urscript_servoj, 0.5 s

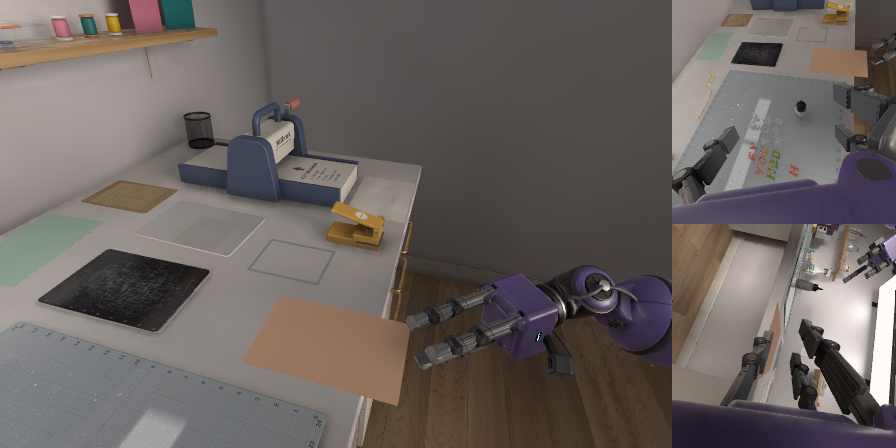R joints 32 61 -7 133 -65 38 -146, 449 -26 31, 18 97 -14, 2 14 99, 33. L joints -19 62 99 131 -63 83 -3, 357 413 218, 67 -30 -67, -38 -92 4, 128. Torso joints 289. Camera 217 259 433, 74 -42 -53, -48 -88 3
servoj([0.5499, 1.0573, -0.1182, 2.3170, -1.1390, 0.6560, -2.5416]) # right
rq_move(188) # right
servoj([-0.3312, 1.0778, 1.7207, 2.2787, -1.1063, 1.4549, -0.0571]) # left
rq_move(0) # left
set_torso([0.289])

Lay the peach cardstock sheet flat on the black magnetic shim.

servoj([0.5168, 0.8428, -0.1333, 2.1817, -1.0493, 0.7521, -2.8017]) # right
servoj([-0.3321, 1.0782, 1.7215, 2.2792, -1.1074, 1.4551, -0.0560]) # left
